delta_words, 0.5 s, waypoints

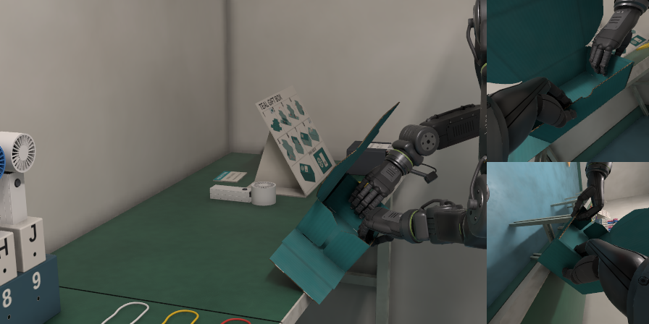R 265 526 1672, -57 79 23, -38 0 -93, 14, tips 13 43 101, 18 68 105, 3 69 104, -11 69 102, -23 71 92. L 253 539 1508, -32 79 52, 69 58 -44, 0, tips 13 -32 103, 17 -41 104, 4 -40 104, -10 -38 102, -24 -40 92. Base. Camera 1369, 0 24 97, 100 1 0

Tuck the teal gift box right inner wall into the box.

R left 11 up 2 away 3 tipnear 6 tipright 14 close 14t506533480i499479496m500490499r501491499l500497500 L left 10 up 16 away 5 tipnear 5 tipright 14t503467480i499517490m501512492r501505497l500500500 B500500500
